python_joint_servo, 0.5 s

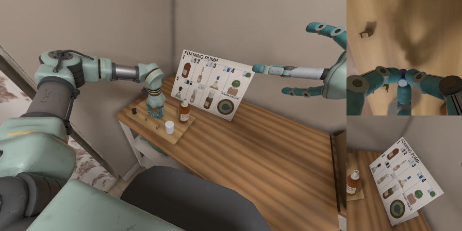R joints 85 55 -45 140 -137 80 -60, 466 -123 1227, 74 60 -29, 62 -79 -4, 142, tips 0 -82 147, 71 41 147, -71 41 147. L joints 97 44 -113 95 -111 85 32, 521 271 857, 0 0 -100, 99 13 0, 8, tips 0 10 146, 11 -6 146, -11 -6 146. Torso joints 333. Base. Head 20 47. Camera 101 28 1367, 64 23 -73, 34 -94 0
right.servo_j([1.477, 0.967, -0.783, 2.452, -2.384, 1.393, -1.050])
right.gripper.move(0.142)
right.move_thumb(0.000, -0.082, 0.147)
right.move_index(0.071, 0.041, 0.147)
right.move_middle(-0.071, 0.041, 0.147)
left.servo_j([1.698, 0.773, -1.972, 1.662, -1.938, 1.479, 0.561])
left.gripper.move(0.008)
left.move_thumb(0.000, 0.010, 0.146)
left.move_index(0.011, -0.006, 0.146)
left.move_middle(-0.011, -0.006, 0.146)
torso.move(0.333)
base.move(0.000, 0.000, 0.000)
head.move(0.350, 0.821)

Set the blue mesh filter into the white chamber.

left.servo_j([1.885, 0.657, -1.890, 1.591, -1.862, 1.730, 0.854])
left.gripper.move(0.000)
left.move_thumb(0.000, 0.001, 0.142)
left.move_index(-0.001, 0.000, 0.140)
left.move_middle(0.000, 0.000, 0.140)
base.move(0.000, 0.000, 0.001)
